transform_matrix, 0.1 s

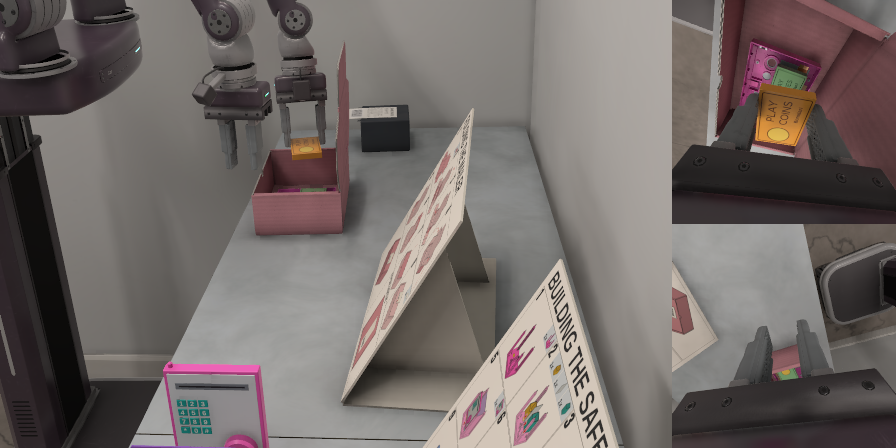R 406 -277 203, 0 -1 -100, -98 18 0, 30. L 470 16 134, 3 -18 -98, 99 17 0, 55. Base. Camera 659 -1526 666, -8 90 -42, 100 6 -5
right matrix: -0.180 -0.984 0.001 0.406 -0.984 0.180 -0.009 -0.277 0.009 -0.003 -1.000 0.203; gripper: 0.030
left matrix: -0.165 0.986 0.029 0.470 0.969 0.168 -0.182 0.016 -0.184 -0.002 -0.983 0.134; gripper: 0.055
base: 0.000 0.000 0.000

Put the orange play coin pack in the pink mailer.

right matrix: -0.180 -0.984 0.004 0.419 -0.984 0.180 -0.004 -0.264 0.003 -0.004 -1.000 0.205
left matrix: -0.001 1.000 0.009 0.476 0.976 0.003 -0.217 -0.017 -0.217 0.008 -0.976 0.132; gripper: 0.045
